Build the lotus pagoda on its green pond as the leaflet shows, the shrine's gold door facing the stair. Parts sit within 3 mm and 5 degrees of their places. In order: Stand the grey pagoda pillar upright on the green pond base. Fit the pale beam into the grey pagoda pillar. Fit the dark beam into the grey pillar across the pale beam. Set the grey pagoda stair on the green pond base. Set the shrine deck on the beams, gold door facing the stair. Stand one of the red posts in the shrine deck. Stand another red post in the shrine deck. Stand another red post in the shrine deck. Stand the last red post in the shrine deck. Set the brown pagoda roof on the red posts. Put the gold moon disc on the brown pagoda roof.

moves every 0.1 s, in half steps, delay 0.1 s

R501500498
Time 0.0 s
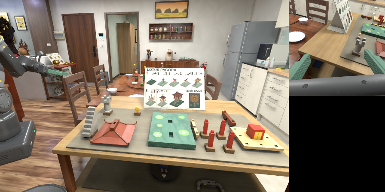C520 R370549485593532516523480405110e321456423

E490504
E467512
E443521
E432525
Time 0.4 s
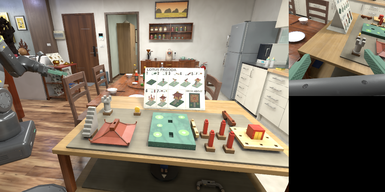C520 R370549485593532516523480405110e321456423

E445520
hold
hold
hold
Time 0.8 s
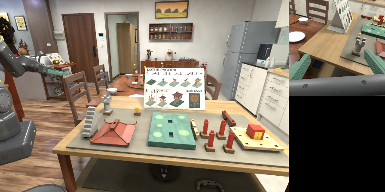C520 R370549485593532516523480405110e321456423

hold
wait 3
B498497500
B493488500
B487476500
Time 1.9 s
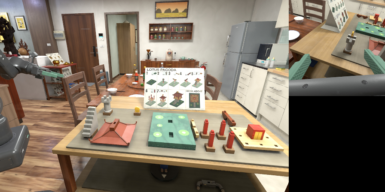C520 R370549468593532516523480405110e322456406

B471448500
B473451500
B476456500
B481464500
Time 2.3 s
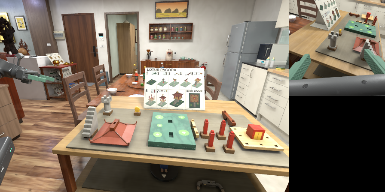C520 R370549442593532516523480405110e322456381

B486474500
B492486500
B498494501
B502495505
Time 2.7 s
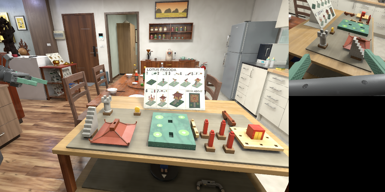C520 R371549428593532516524480405110e322456367

B503489510
B504481516
B505474522
B507468527
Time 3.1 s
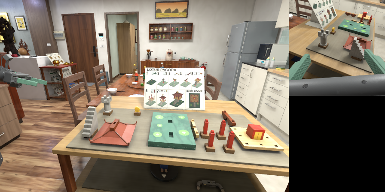C520 R371549427593532519526480406110e325456363

B508463532
B509458537
B511452541
B512447544
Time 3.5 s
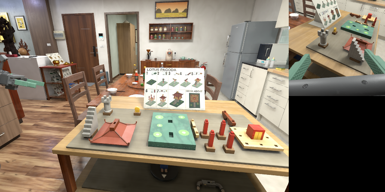C520 R373549419590532528535480409110e333456352

B513444548
B515441552
B516437554
B516434556
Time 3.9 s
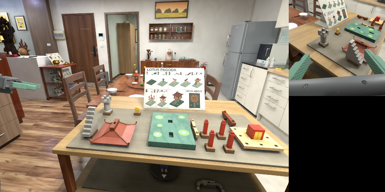C520 R379549409585532541548480415110e349456337

B516433558
B517432559
B517432559
B517432559
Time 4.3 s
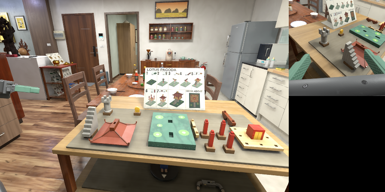C520 R386549399578532554561480423110e370456322

B517432558
B516434557
B515436555
B515439553
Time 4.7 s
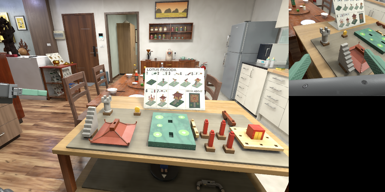C520 R397549389565532569575480437110e395456310

B514442551
B513445547
B512450543
B510455539
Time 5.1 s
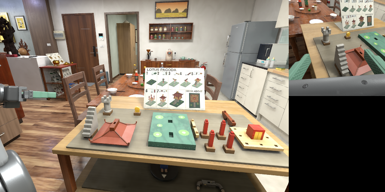C520 R407549382554532578584480450110e417456304

B509460534
B508465529
B506471525
B504478520
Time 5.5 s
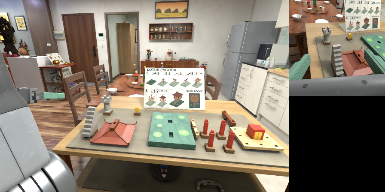C520 R414549379546532583589480459110e433456302

B503485514
B502491507
hold
hold
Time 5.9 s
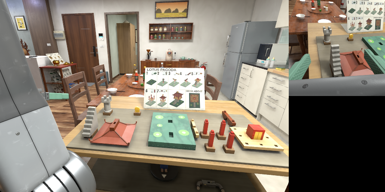C520 R418549377541532585591480464110e439456302

hold
hold
hold
R508502517498500501462
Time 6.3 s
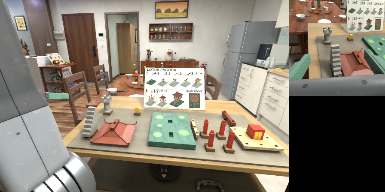C520 R418549377541532585591480464110e439456302

R513504533
R518504552495498504500
R522508567489496506500
R529510579485494510500
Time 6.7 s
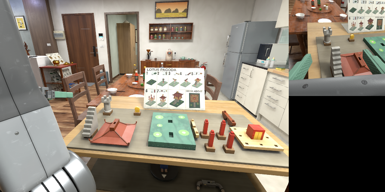C520 R420550384540535585591481464093e440456305

R531512588481492512500
R532512589480492513500
R529514589480492513500
R527514586478492515500
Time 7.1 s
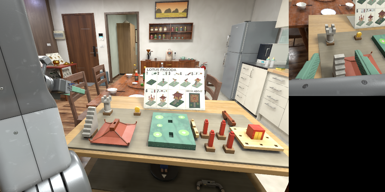C520 R426553403533549581594484471072e445456310

R527516583478492515500
R524514573483492514500
R519512564484494512500
R516510553485494510500
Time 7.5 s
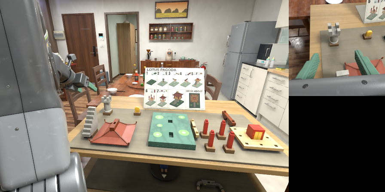C520 R431556420524563574597489478072e446458318

R514510547488496507500
R513510543491496507500
R513512543491496507500
R515512542489498506500
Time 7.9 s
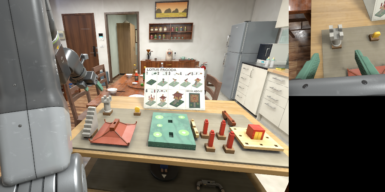C520 R435559433516573567598494483072e445460326

R515514542491498505500
R512516541492496506500
R512520541492496506500
R512524539492498503500
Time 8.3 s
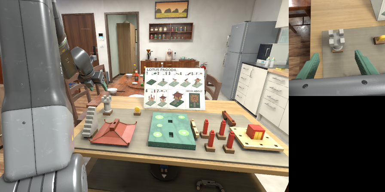C520 R438563443510578561599498486072e444463334

R509528534494500502500
R507526525497500502500
R505520516
R503516510
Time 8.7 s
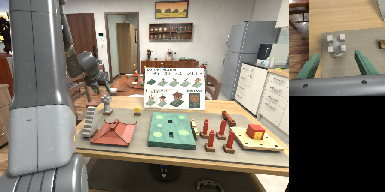C520 R439569451507581558599500487072e443468343

R502510506
R501504502
R502500499
hold
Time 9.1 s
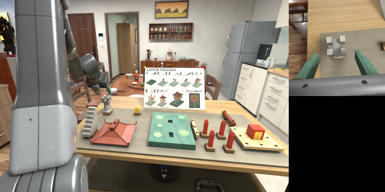C520 R440572453507581558599500487072e443469346

hold
hold
hold
R500496497
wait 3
R503518510
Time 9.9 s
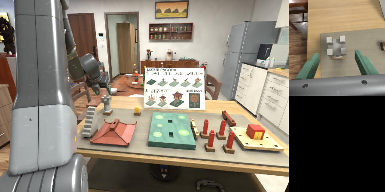C520 R440572453507581558599500487072e443469346

R505538522
R505550529
R504548530
R504536525
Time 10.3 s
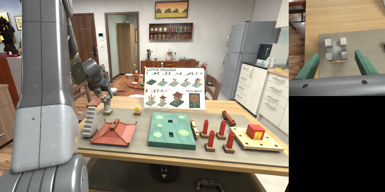C520 R440579458507581558599500487072e442474353

R502526516
R502516509
R502508506
hold
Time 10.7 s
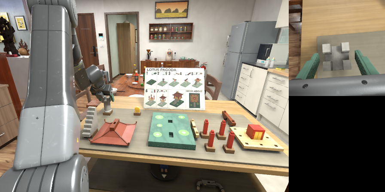C520 R441586462508581558599500487072e441478359

R502500499
R500498497500500500460
R500498497500500500460
R500498497500498500460
R502498499500500500460
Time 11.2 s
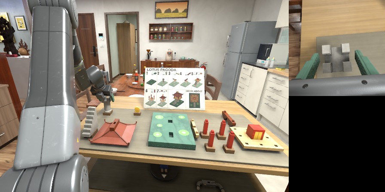C520 R441586463508581558599500487071e441479359

R502498499500500500460
R500498497500500500490
R502498496500500500490
R500498497500500500490
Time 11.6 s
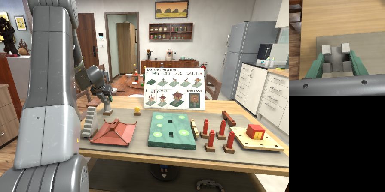C520 R441586463507581558599500487048e441479359

hold
R502498499
hold
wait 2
R500482497
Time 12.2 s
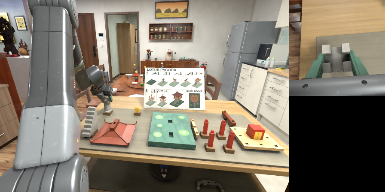C520 R441586463507581558599500487048e441479359

R502464496503500500500
R511452494504500499500
R525448490507500499500
R551450480510502497500
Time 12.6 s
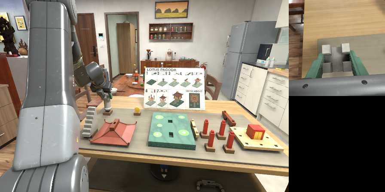C520 R442580462508580559599500487048e442476356

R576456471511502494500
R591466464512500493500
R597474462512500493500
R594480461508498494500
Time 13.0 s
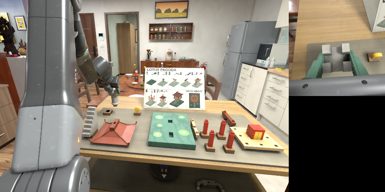C520 R457571457511575565599497487048e450470348

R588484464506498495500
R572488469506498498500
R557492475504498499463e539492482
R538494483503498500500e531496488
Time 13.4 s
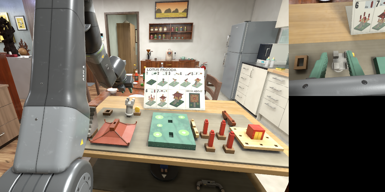C520 R476567449512571569599495488038e461466341

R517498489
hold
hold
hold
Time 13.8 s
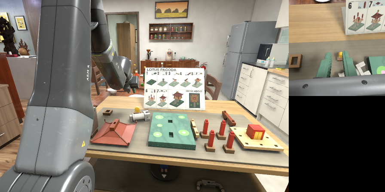C520 R481567447511570570599495489010e465465340

R510506497501504512540
R519514498501508524540
R520516497501510530540
R515514496499510531540
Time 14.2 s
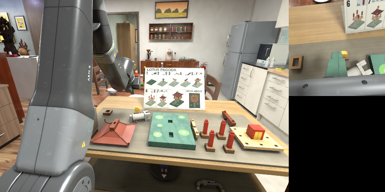C520 R483569447507571570599504486000e467466341

R512512496499510534540
R512512496497510535540
R510510497496508534540
R510510497496508534540
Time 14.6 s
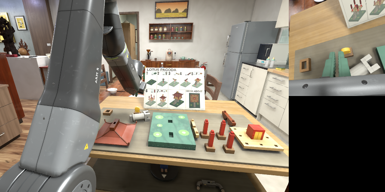C520 R486571447496572570594526479006e473467342

R508508497493508533520
R506508495490508533500
R509510495488508533500
R509510495488506533500
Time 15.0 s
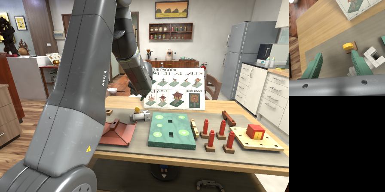C520 R488574447480572566581550469058e480470345

R506508495486506531500
R506508495482508529500
R507510492479506529500
R508510494479506529500
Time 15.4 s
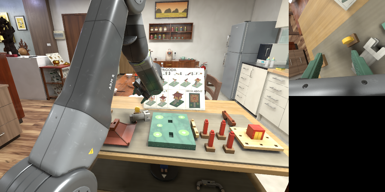C520 R490577446466573559565563458058e486473348

R508510494477506526500
R505508493476506524500
R507510492473506521500
R507510492472504519500
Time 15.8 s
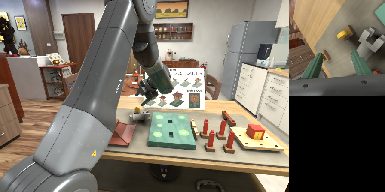C520 R492579445454575548549567444058e493478351

R509512493470504516500
R509512493468506515500
R508510491467506513500
R508512491466506509500
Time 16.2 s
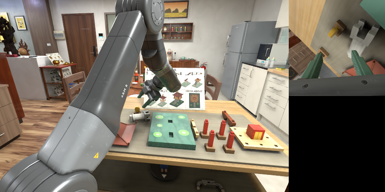C520 R494582444445577532538557427058e498484356

R511512491467506506500
R508512491465506504500
R508514491466508502500
R508516491466508499500
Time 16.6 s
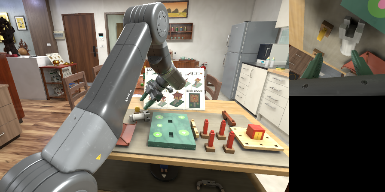C520 R497585442442580514531537413058e501490361

R504516489466506499500
R501516492469506496500
R498514491475504497500
R495512491478504497500
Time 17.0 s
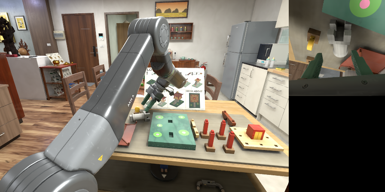C520 R498589440444582496526513404058e503497367

R494512492483502498500
R491512495492500499500
R489512496
R489510496499500498500
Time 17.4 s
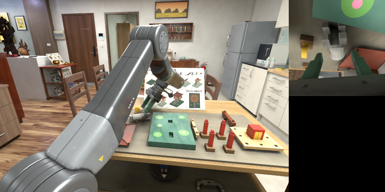C520 R498592439444582487525501403058e503501370

hold
R498500497500500500500
R499498498
hold
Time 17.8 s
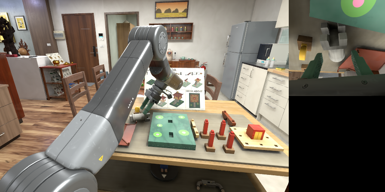C520 R496594439445582486525500403058e503501370

hold
hold
hold
R496500498
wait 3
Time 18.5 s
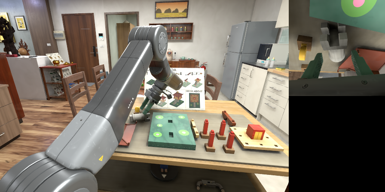C520 R496594439445582486525500403058e503501371

R486512498500500503500
R473526495
R469532494500498503500
R469530494500498503500
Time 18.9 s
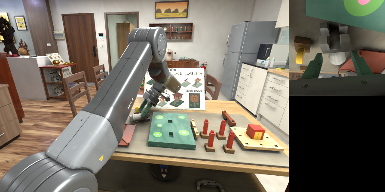C520 R493597439444581486525500403058e502502372

R475526494
R482518494
R489512496
R493506498
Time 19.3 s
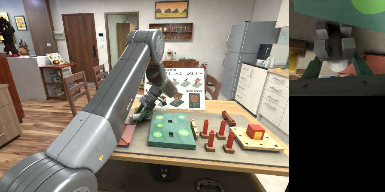C520 R488603437443581485526500403058e501504373

R496502498
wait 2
R499498498500500500460
R499500498500500500460
R499500498500500500460
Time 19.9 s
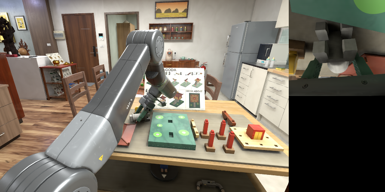C520 R488604437443580485526500403058e500504374

hold
R499498498500500500460
hold
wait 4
R499482498
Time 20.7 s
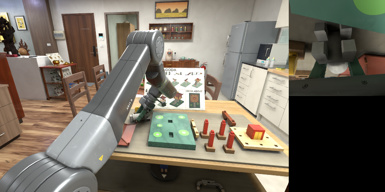C520 R488604437442580485526500403039e501504374

R499466498503500500500
R499460498510498503500
R497460500515496506500
R498462501523496510500
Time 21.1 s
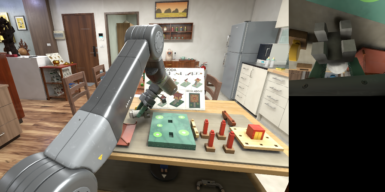C520 R488597437441580488527505404039e500501371

R501466502530494512500
R504468499533492512500
R507470499534494511500
R509474498536496510500
